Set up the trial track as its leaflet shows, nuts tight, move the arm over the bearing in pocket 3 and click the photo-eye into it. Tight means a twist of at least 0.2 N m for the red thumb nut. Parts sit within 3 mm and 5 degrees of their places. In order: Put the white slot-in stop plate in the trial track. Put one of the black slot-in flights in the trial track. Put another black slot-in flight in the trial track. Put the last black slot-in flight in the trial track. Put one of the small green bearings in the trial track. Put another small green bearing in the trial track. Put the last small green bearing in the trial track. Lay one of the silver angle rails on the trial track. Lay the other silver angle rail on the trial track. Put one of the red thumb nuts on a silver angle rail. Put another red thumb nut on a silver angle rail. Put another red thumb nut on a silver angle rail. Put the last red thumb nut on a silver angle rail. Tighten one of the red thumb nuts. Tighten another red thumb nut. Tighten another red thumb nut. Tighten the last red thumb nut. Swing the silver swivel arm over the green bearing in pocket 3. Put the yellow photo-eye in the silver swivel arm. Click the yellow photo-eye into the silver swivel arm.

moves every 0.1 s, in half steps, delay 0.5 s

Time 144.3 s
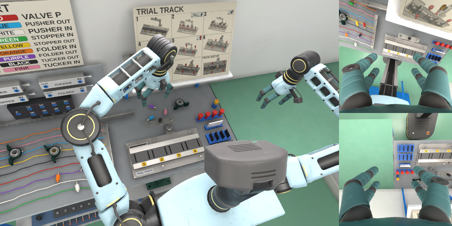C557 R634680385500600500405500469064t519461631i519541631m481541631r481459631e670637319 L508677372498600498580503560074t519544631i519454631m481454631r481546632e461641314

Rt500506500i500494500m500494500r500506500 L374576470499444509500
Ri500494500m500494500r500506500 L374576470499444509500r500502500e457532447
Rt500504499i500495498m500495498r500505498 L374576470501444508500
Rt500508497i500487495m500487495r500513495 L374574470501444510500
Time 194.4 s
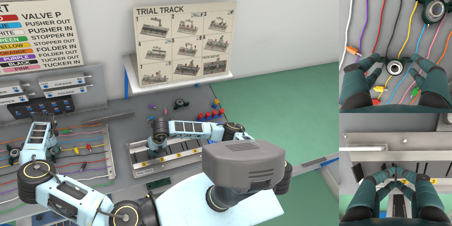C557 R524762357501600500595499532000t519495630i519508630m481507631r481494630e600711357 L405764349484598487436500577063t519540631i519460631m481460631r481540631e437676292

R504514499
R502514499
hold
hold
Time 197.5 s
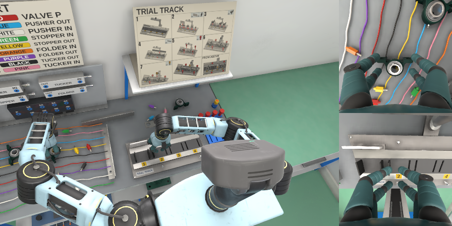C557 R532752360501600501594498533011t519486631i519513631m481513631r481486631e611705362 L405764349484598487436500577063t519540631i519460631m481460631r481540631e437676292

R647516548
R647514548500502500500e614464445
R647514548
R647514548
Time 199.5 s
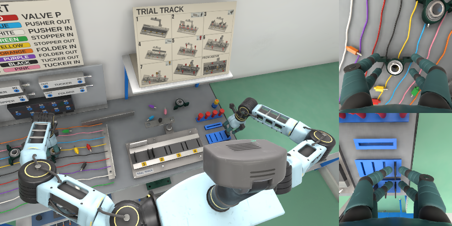C557 R622761392500600500595500531012t519486631i519514631m481514631r481486631e671682337 L405764350484598487436500577063t519540631i519460631m481460631r481540631e437676292

hold
R499498498
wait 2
R501506497
R502512499
R501520497
R499524498
R499526498
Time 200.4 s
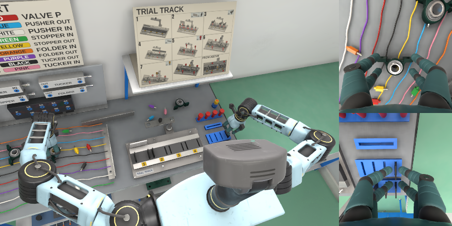C557 R622761392500600500595500531012t519486631i519514631m481514631r481486631e671682338 L405764350484598487436500577063t519540631i519460631m481460631r481540631e437676292

R501526497
R501520497
hold
hold
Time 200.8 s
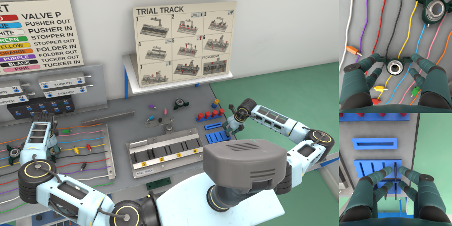C557 R622764392500600500595500531012t519486631i519514631m481514631r481486631e670683338 L405764350484598487436500577063t519540631i519460631m481460631r481540631e437676292

hold
hold
Rt500505500i500496500m500495500r500505500
hold
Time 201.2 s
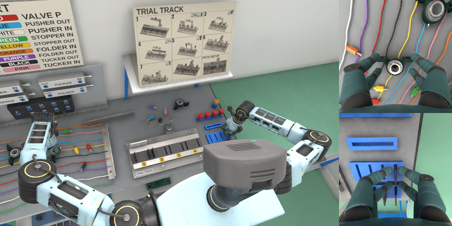C557 R622767392500600500595500531012t519486631i519514631m481514631r481486631e670684338 L405764350484598487436500577063t519540631i519460631m481460631r481540631e437676292

R502498499t500506500i500496500m500495500r500505500
Rt500506500i500496500m500495500r500505500
R502496499i500496500m500495500r500505500
R501486497t500505497i500492496m500492496r500508496
R497472497t500515490i500477486m500476485r500523486
R473462490t500524484i500465474m500464473r500535474
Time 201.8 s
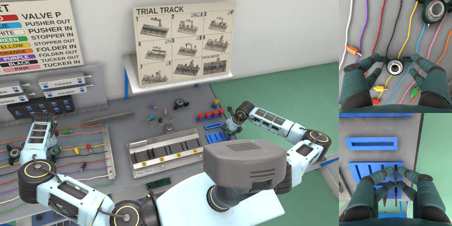C557 R622768392500600500595500531003t519491631i519511631m481510631r481491631e670684338 L405764350484598487436500577063t519540631i519460631m481460631r481540631e437676292

R444462478t500526482i500463471m500462469r500537470
R413470468t500525483i500464472m500463470
R392482460t500525484r500536471
R380490456
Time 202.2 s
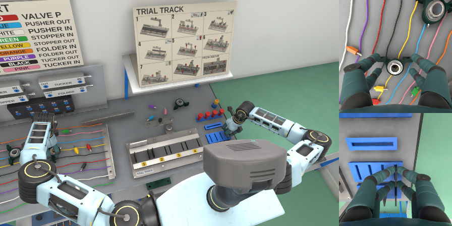C557 R622767392500600500595500531000t519493631i519509631m481508631r481493631e670684338 L405764350484598487436500577063t519540631i519460631m481460631r481540631e437676292

R375494453t500524484
R372494452
R372494452501500502500
R372494452e422550549
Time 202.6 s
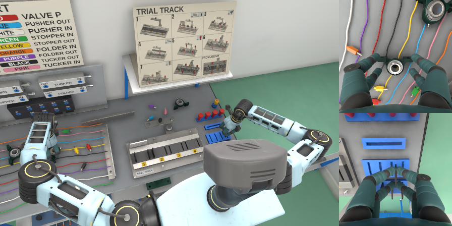C557 R613761389500600500595499531000t519495630i519508630m481507630r481494630e668686341 L405764349484598487436500577063t519540631i519460631m481460631r481540631e437676292

R372494452e415546549
R372494452
R372494452
R373494454
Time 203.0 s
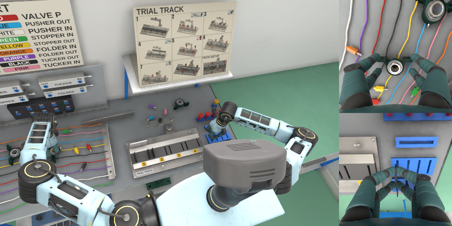C557 R593760381501600500595499531000t519495630i519508630m481507630r481494630e659694348 L405764350484598487436500577063t519540631i519460631m481460631r481540631e437676292

R374494451
R377494453
R384496454
R403506463
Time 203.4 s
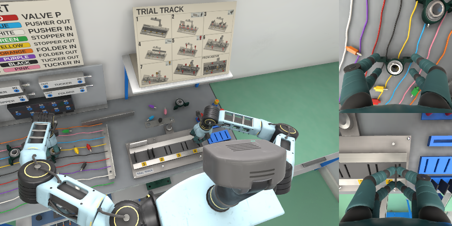C557 R570759373500600500595500531000t519495630i519508630m481507630r481494630e644702355 L405764350484598487436500577063t519540631i519460631m481460631r481540631e437676292

R430516473
R460518482
hold
hold
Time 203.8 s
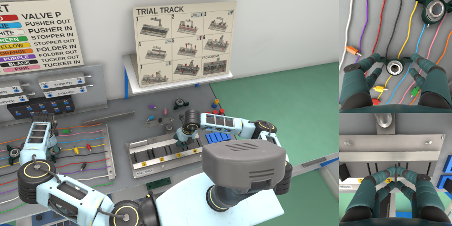C557 R552759366501600500595499531000t519495630i519508630m481507630r481494630e626707359 L405764350484598487436500577063t519540631i519460631m481460631r481540631e437676292

hold
R502500499501500502500
hold
hold
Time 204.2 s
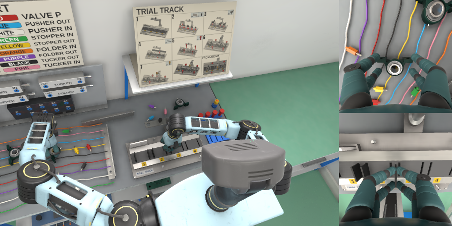C557 R540761362500600500595500531000t519495630i519508630m481507630r481494630e617709359 L405764349484598487436500577063t519540631i519460631m481460631r481540631e437676292

R497502497499498498500
R491506497499496496500
R491508497
R492508496
R499510498t500523485r500536470
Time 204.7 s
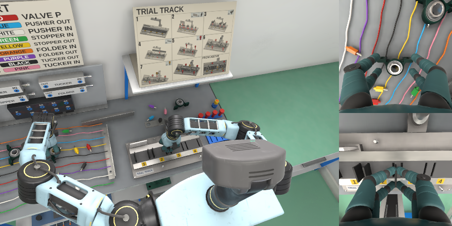C557 R540761362500600500595500531000t519495630i519508630m481507630r481494630e617709359 L405764349484598487436500577063t519540631i519460631m481460631r481540631e437676292

R501512497
R504516499
R502516499
R502514499
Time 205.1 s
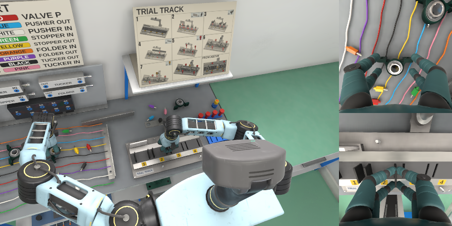C557 R538763362502600500594499533000t519495630i519508630m481507630r481494630e614710359 L405764349484598487436500577063t519540631i519460631m481460631r481540631e437676292

hold
hold
hold
Rt500518490i500471481m500470479r500529480
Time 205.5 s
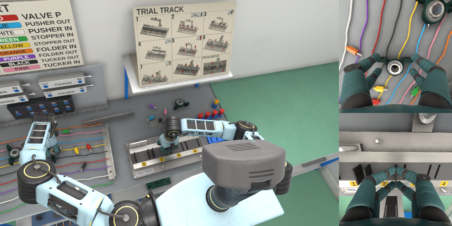C557 R538765361502600500594499533000t519495630i519508630m481507630r481494630e614710359 L405764349484598487436500577063t519540631i519460631m481460631r481540631e437676292

Rt500506497i500489495m500489495r500511495
R502500499500500500500t500499500i500501500m500501500r500499500
Rt500497500i500503500m500503500r500497500
Rt500496500i500504500m500504500r500496500
hold
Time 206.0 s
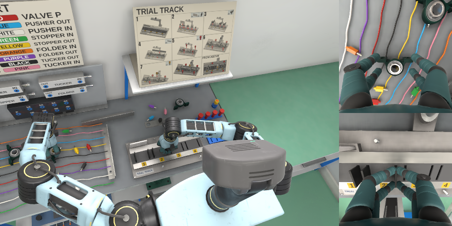C557 R538766361502600500594499533000t519494630i519508630m481507631r481494630e614710359 L405764349484598487436500577063t519540631i519460631m481460631r481540631e437676292

hold
Rt500498500m500502500r500498500
Rt500498500r500498500
Rt500498500r500498500
